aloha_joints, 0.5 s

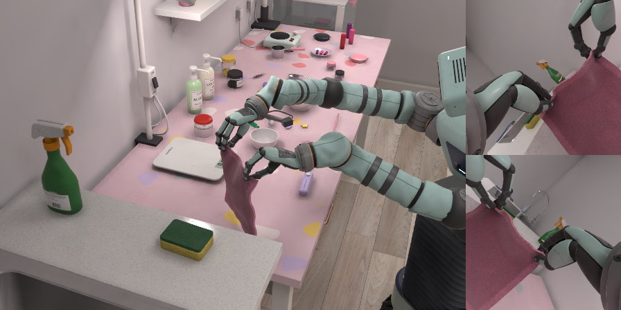R joints 120 58 -58 62 79 -48 34, 868 -185 205, 56 17 -81, 78 23 58, 0, tips 12 33 103, 17 46 105, 3 44 105. L joints 126 28 -60 50 44 -50 65, 865 -51 207, 66 -20 -72, -70 19 -69, 0, tips 14 -32 104, 18 -44 105, 3 -45 105. Torso joints 16. Camera 1295 818 917, -34 -76 -56, -92 40 1
[2.199, 0.492, -1.040, 0.878, 0.775, -0.873, 1.141, 0.00, 0.014, -0.032, 0.104, 0.018, -0.044, 0.105, 0.003, -0.045, 0.105, 2.089, 1.014, -1.017, 1.077, 1.382, -0.838, 0.595, 0.00, 0.012, 0.033, 0.103, 0.017, 0.046, 0.105, 0.003, 0.044, 0.105, 0.016]

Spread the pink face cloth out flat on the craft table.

[2.148, 0.502, -1.059, 0.918, 0.876, -0.920, 1.087, 0.00, 0.014, -0.046, 0.099, 0.016, -0.033, 0.102, 0.004, -0.040, 0.103, 1.980, 1.057, -1.013, 1.200, 1.283, -0.781, 0.680, 0.00, 0.014, 0.046, 0.098, 0.017, 0.037, 0.101, 0.004, 0.040, 0.102, 0.017]
